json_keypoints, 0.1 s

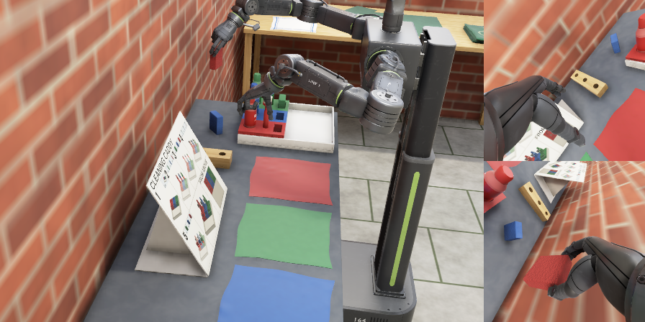R 659 -123 276, 46 -12 -88, 25 97 0, 57, tips 12 5 105, 20 75 105, 5 75 105, -9 35 47, -18 35 43. L 450 347 252, 0 0 -100, -97 24 0, 81, tips 12 8 104, 20 -86 105, 5 -86 106, -9 -34 56, -18 -33 50. Base. Camera 292 1920 996, 11 -86 -50, -99 -15 4
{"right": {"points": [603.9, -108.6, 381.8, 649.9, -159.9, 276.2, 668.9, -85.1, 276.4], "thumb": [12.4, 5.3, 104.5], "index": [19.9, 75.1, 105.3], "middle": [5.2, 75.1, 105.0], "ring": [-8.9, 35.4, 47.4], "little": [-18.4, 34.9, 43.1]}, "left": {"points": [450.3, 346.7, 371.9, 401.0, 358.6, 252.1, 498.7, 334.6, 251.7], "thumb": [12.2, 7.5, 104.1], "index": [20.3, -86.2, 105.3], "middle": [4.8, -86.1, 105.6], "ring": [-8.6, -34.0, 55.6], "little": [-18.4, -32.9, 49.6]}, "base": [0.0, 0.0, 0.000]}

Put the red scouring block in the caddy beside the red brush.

{"right": {"points": [558.2, -88.8, 385.8, 606.9, -130.1, 279.5, 619.1, -68.6, 279.7], "thumb": [13.5, 20.6, 103.5], "index": [19.6, 67.5, 105.4], "middle": [4.7, 66.8, 104.2], "ring": [-9.0, 35.5, 47.1], "little": [-18.0, 34.9, 43.2]}, "left": {"points": [450.5, 346.5, 371.8, 401.2, 358.6, 252.0, 498.8, 334.6, 251.6], "thumb": [12.2, 7.7, 104.5], "index": [20.3, -86.2, 105.5], "middle": [4.7, -86.9, 105.6], "ring": [-8.7, -33.3, 55.1], "little": [-18.0, -32.5, 49.0]}, "base": [0.1, -0.1, 0.000]}
